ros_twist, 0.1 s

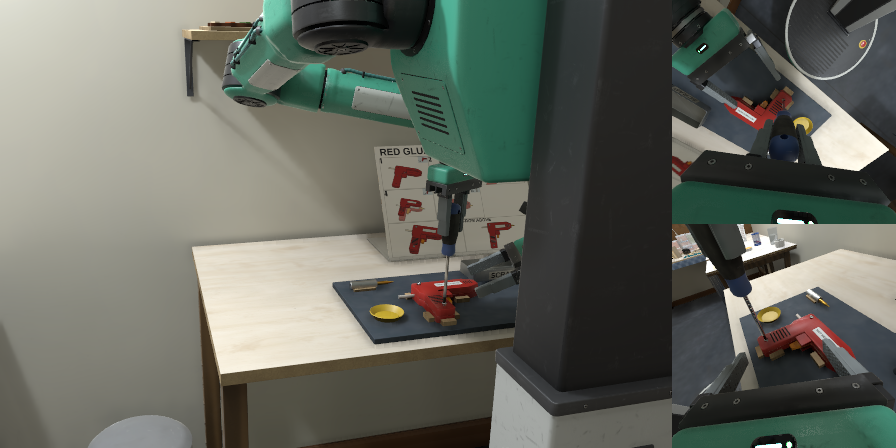R 410 -141 85, 30 83 -47, 94 -34 0, 110. L 395 -66 204, 2 2 -100, -47 88 1, 33. Base. Camera -686 461 562, 92 -26 -29, -27 -96 1

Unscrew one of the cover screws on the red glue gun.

right_twist: {linear: {x: 0.000, y: 0.000, z: 0.000}, angular: {x: 0.00, y: 0.00, z: 0.00}}
right_gripper: {position: 0.110}
left_twist: {linear: {x: 0.000, y: 0.000, z: 0.000}, angular: {x: -0.03, y: 0.00, z: 2.06}}
left_gripper: {position: 0.000}
cmd_vel: {linear: {x: 0.000, y: 0.000}, angular: {z: 0.00}}
